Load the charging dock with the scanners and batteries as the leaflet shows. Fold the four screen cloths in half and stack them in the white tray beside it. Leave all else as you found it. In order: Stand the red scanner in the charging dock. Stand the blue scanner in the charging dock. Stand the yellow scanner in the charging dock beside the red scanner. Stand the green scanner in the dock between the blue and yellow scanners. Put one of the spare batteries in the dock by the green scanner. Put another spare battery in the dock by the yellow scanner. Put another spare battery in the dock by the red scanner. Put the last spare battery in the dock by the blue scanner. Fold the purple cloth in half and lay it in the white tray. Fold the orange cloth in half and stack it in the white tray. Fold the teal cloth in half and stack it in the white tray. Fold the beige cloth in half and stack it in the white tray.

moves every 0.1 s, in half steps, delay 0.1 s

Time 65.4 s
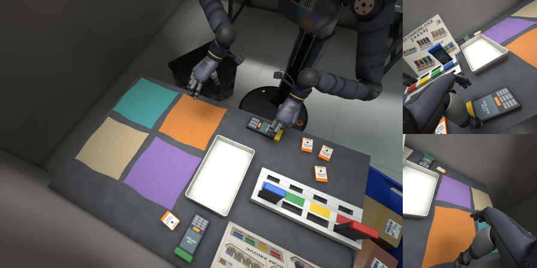C561 R495673398500600500419500442096t515488623i521606624m504606625r487607622l472604602e498619492 L566700372486599508546499589085t515503624i524404625m507404625r490459566l478461560e660681398

hold
hold
hold
L497512501
L495526502
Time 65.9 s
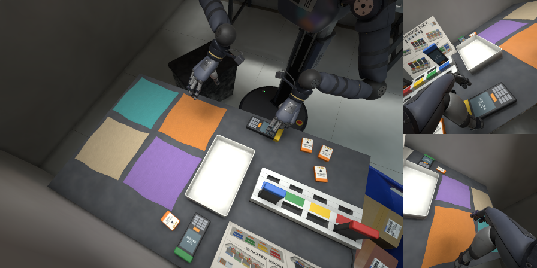C561 R495673398500600500419500442096t515488623i521606624m504606625r487607622l472604602e498619492 L566702374485598509550500587085t515503624i524404625m507404625r490459566l478461560e663680398

L496540503
L497546501500502500500
L499550502
L499548502
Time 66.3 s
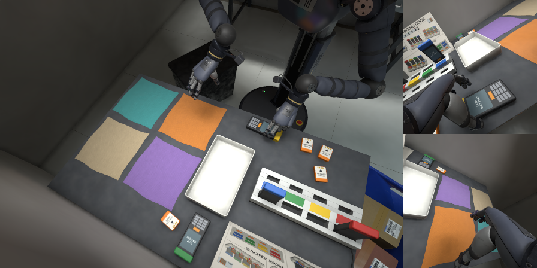C561 R495673398500600500419500442096t515488623i521606624m504606625r487607622l472604602e498619492 L566709374485598509550500586085t515503624i524404625m507404625r490459566l478461560e663681401

L500538500
L500526500
hold
L500504500
